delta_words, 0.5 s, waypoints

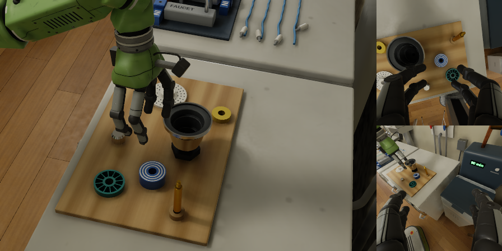R -231 539 298, 68 62 41, 45 10 -89, 126, tips 18 -74 147, 18 74 147, -18 74 147, -18 -74 147. L -41 659 661, 12 98 -14, -46 -7 -88, 61, tips 18 43 146, 18 -34 146, -18 -34 146, -18 34 146. Base. Camera 807, 3 71 70, 100 -5 0

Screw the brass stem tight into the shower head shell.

R right 0 tipaway 0 L right 44 down 7 near 93 tipaway 10 ccw 5 tipleft 11 open 4t500498500i500494500m500494500r500506500 B500500500
